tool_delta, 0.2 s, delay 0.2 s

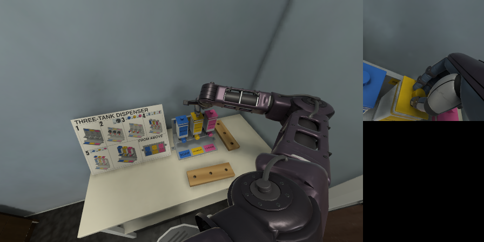R 77 424 473, -4 100 2, 4 -2 100, 9, tips 13 26 105, 21 47 105, 5 49 105, -9 36 47, -18 35 42. Base. Head -36 45. Camera 680, 0 71 70, 100 0 0

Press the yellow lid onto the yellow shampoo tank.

R500500505500500500491t503521492i497489496m499491496r500500500l500500500
